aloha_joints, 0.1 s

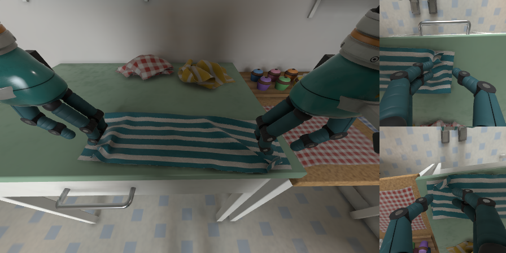R joints 102 59 -114 132 72 -55 10, 324 -168 861, 9 0 -100, 6 100 1, 36, tips 0 -27 146, 12 26 147, -12 26 147. L joints 91 69 -103 129 72 -61 -10, 349 210 861, 10 0 -99, 7 100 1, 36, tips 0 27 146, 12 -26 146, -12 -26 147. Torso joints 487. Base. Head 0 46. Camera 189 0 1046, 70 0 -72, 0 -100 0
[1.587, 1.201, -1.800, 2.255, 1.262, -1.065, -0.180, 0.28, 0.000, 0.027, 0.146, 0.012, -0.026, 0.146, -0.012, -0.026, 0.147, 1.781, 1.030, -1.994, 2.302, 1.253, -0.967, 0.177, 0.29, 0.000, -0.027, 0.146, 0.012, 0.026, 0.147, -0.012, 0.026, 0.147, 0.487, 0.000, 0.000, 0.000, -0.001, 0.801]

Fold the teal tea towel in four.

[1.632, 1.223, -1.775, 2.250, 1.339, -1.089, -0.225, 0.29, 0.000, 0.027, 0.145, 0.012, -0.026, 0.146, -0.012, -0.026, 0.147, 1.837, 1.059, -1.980, 2.300, 1.340, -0.975, 0.118, 0.29, 0.000, -0.027, 0.146, 0.012, 0.026, 0.147, -0.012, 0.026, 0.146, 0.487, 0.000, 0.000, 0.000, -0.001, 0.800]
